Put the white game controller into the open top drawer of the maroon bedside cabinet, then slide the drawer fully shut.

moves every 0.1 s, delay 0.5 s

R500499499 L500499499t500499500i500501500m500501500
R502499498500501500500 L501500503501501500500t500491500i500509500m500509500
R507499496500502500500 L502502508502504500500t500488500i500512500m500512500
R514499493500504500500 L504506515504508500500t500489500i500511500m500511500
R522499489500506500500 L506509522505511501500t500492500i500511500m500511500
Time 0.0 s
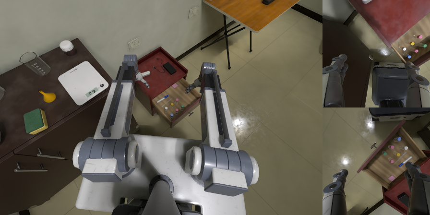C565 R570705375500600501401500510126t500425646i512574647m488574647e566637350 L465702386500600501599500490126t500575645i512426647m488426647e464634361

R530498485500508500500 L508513530507514501500t500493500i500511500m500511500
R537498482500509500500 L508516535508517502500t500494500i500511500m500511500
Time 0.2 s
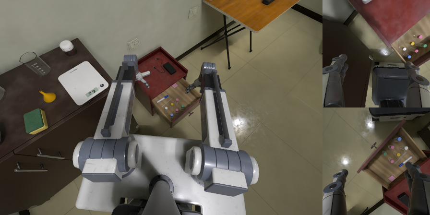C565 R570705374500600501401500510126t500425646i512574647m488574647e566637350 L465702386500600501599500490126t500574646i512427647m488427647e464634361

R542499479500511500500 L507518538509519502500t500494500i500511500m500511500
R547499477500512500500 L506518539509519503500t500494500i500511500m500511500
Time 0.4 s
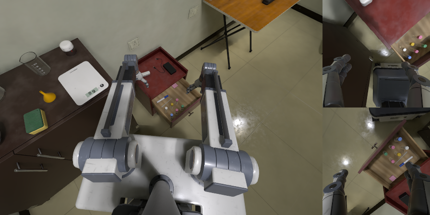C565 R571705374500600501401500512126t500425646i512574647m488574647e567637349 L465702388500600502599500486113t500565646i512436647m488436647e464635362

R550499476500513500500 L505519539510518504500t500493500i500504500m500504500
R551498475500513499500 L504520539510518504500t500492500i500504500m500504500
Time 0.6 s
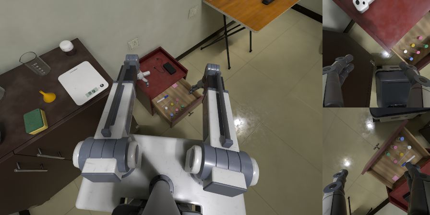C565 R576705371500600501401500517126t500425646i512574647m488574647e570637348 L467705394499600506597502478102t500561646i512442647m488442647e466637364

R550499475500513499500 L502520539509518504500t500491500i500503500m500503500
R550499476500513499500 L501520538509518505500t500499500i500504500m500504500
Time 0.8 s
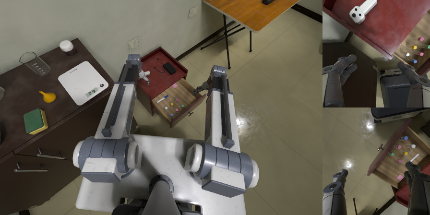C565 R584705367500600501403500523126t500425646i512574647m488574647e576637344 L468709401499599512594505466092t500557646i512448647m488448647e467640369

R548499477500512500500 L500521537509517506500t500490499i500512499m500512499
R544498479500512500500 L499521537509517506500t500498500i500501500m500501500
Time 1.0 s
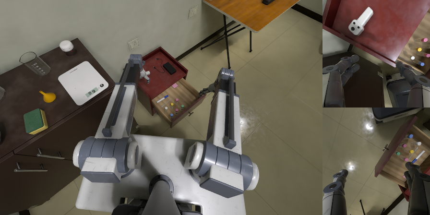C565 R594705362500600501405499532126t500425646i512574647m488574647e583637340 L470712410499598518588509454082t500554646i512455647m488455647e468644373

R538498481500510499500 L497520534508515506500t500501500i500499500m500499500
R533499484499509499500 L497518530507513505500t500501500i500495500m500495500
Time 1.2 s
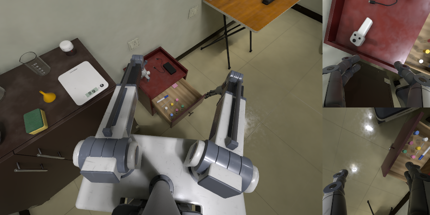C565 R604705357500600501409500540126t500425646i512574647m488574647e591637336 L471717418499597524582515444076t500549646i512456647m488456647e469648378

R525499487499506499500 L497513523506510504500
R517499491500504500500 L498508516504507503500
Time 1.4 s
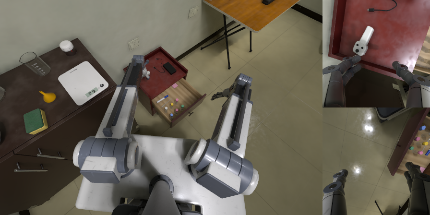C565 R617705351500600501414499550126t500425646i512574647m488574647e603637330 L471722428499595531571523433069t500546646i512460647m488460647e470656385

R509498495500503500500 L498504508503504502500
hold
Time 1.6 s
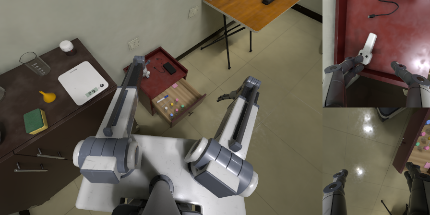C565 R623705348499600501417499556126t500425646i512574647m488574647e607637329 L471726434499593535564528428063t500542646i512462647m488462647e470658387

R501499499
hold
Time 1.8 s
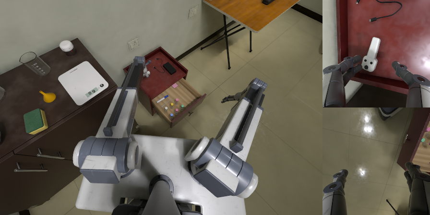C565 R631705345500600501421500561126t500425646i512574647m488574647e615637325 L470730441499591540555534424068t500544646i512459647m488459647e469665393

hold
hold
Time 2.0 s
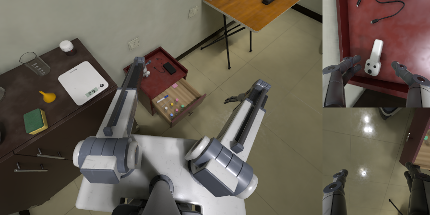C565 R633705343500600501422499562126t500425646i512574647m488574647e616637325 L470731443499591542553536423068t500543646i512458647m488458647e469666393

hold
R499498499 L500498500
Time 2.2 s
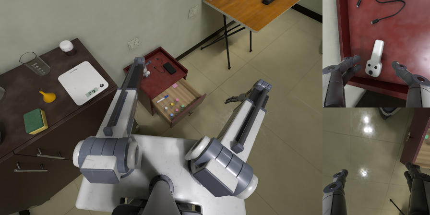C565 R633705343500600501422500563126t500425646i512574647m488574647e617637325 L470731443499590543552537423068t500543646i512458647m488458647e469666393

R499497499 L500497500
hold
L500498499
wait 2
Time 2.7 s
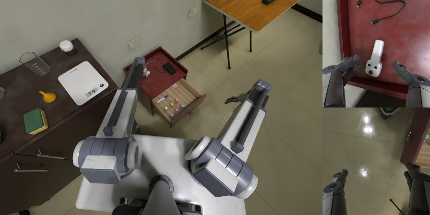C565 R633705343500600501422500563126t500425646i512574647m488574647e617637325 L470731443499590543552537423068t500543646i512458647m488458647e469666393

hold
R500500500
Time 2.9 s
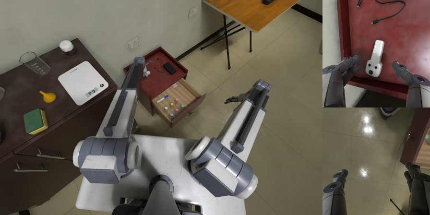C565 R633705343500600501422500563126t500425646i512574647m488574647e617637324 L470731443499590543552537423068t500543646i512458647m488458647e469666393

R500501500
R499503500e499504500 Le500500501
R499504499e499506499 Le499501500
R500506499
R500507499e500509499 Le500500500
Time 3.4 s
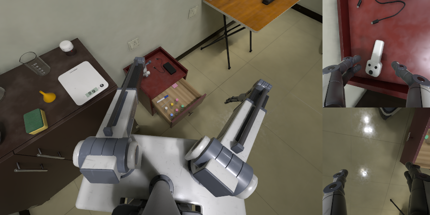C565 R633705343500600501422500563126t500425646i512574647m488574647e617637325 L470731443499590543552537423068t500543646i512458647m488458647e469666393

R500509500e500511500 Le500500500
R500511500e499513500 Le500501501
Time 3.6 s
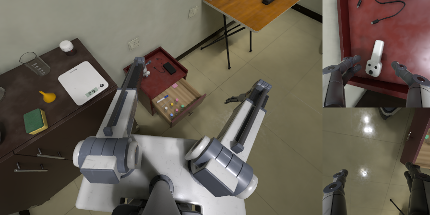C565 R633705343500600501422500563126t500425646i512574647m488574647e617637325 L470731443499590543552537423068t500543646i512458647m488458647e469666393

R500512500e499513500 L500497500e499501501
R500514499e499515499 Le500501501
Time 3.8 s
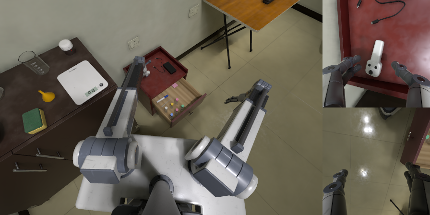C565 R633705343500600501422500563126t500425646i512574647m488574647e617637325 L470730443499590543552537423068t500543646i512458647m488458647e469665393

R500515499e499516499 Le500502500
R500515499e499517499 Le500501500
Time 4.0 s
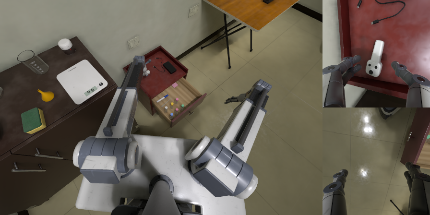C565 R626709347500600501421500561126t500425646i512574647m488574647e610640328 L461731444498590543554537424068t500543646i512458647m488458647e461667394

R499517499e499519499 Le500502500
R499518500e499520499 Le500502500
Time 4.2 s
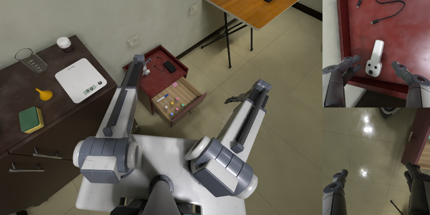C566 R628709346500600501422500562126t500425646i512574647m488574647e612641327 L464729444498590543553537424068t500543646i512458647m488458647e464665395

R500519500e499521500 Le500502500
R500520500e500521500 Le499502500
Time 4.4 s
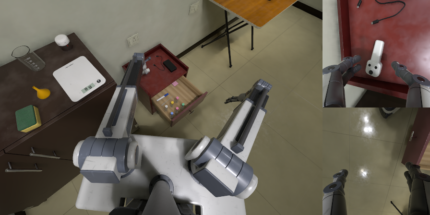C566 R630707346500600500421500561126t500425646i512574647m488574647e614639328 L465723443498590543554537424068t500543646i512458647m488458647e465660393

R500522499e500523499 Le500503500
R500522499e499523499 Le500503500
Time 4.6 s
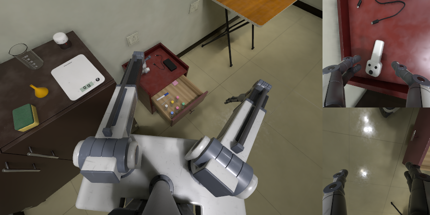C565 R632705349500600500421500562126t500425646i512574647m488574647e616636330 L467718445498590543553537424068t500543646i512458647m488458647e467654395

R500520499e500521499 Le500502500
R500519500e499520500 Le500503501
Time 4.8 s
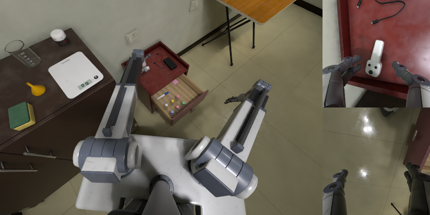C565 R628707348500600501421500561126t500425646i512574647m488574647e612639329 L463716444498590543554537424068t500543646i512458647m488458647e463653394

R500519500e499521500 Le500503500
R500519500e499521499 Le500503501
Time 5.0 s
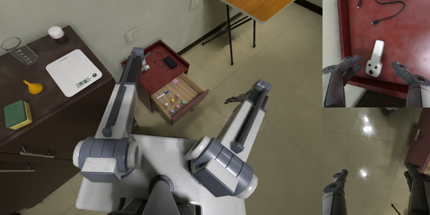C565 R624708348500600500420500560126t500425646i512574647m488574647e609638329 L458712442497590543555537425068t500543646i512458647m488458647e459649392

R500520499e499521499 Le500503501
R499517499e499519499 L500498500e500502501
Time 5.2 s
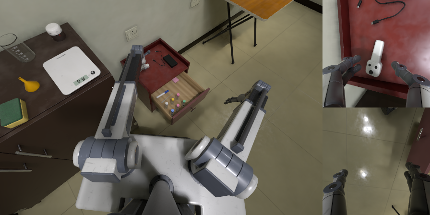C565 R627711347500600500421500562126t500425646i512574647m488574647e611642328 L462710444498590543553537424068t500543646i512458647m488458647e462648394

R499519500e499520499 Le500503501
R500518500e499519500 Le500504501
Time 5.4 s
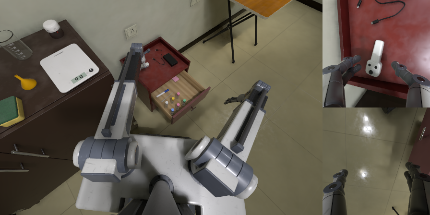C565 R630710347500600500422500563126t500425646i512574647m488574647e614641328 L467705446499590543552537423068t500543646i512458647m488458647e466644396

R500518500e500519500 Le500503501
R500519499e500521499 Le500504501
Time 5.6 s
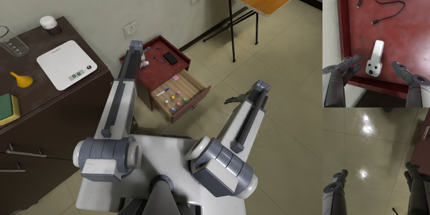C566 R629710345500600501422500562126t500425646i512574647m488574647e613641326 L465701442498590543553537424068t500543646i512458647m488458647e465641391

R500522499e499523499 Le500504501
R500520500e500521499 Le500504501
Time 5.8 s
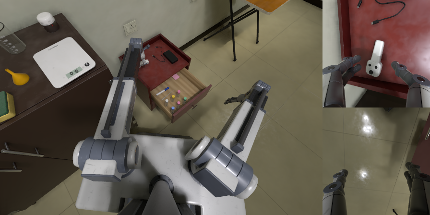C565 R627709345500600501421500562126t500425646i512574647m488574647e611640326 L462696442498590543553537424068t500543646i512458647m488458647e462636391

R500518500e500519500 Le500503501
R500518500e499520499 Le500504502
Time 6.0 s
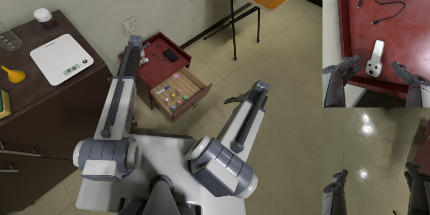C566 R631710346500600500421500562126t500425646i512574647m488574647e615642327 L467692443498590543553537424068t500543646i512458647m488458647e467633392

R500519499e499521499 Le500504501
R500519499e499521499 L500499500e500504501
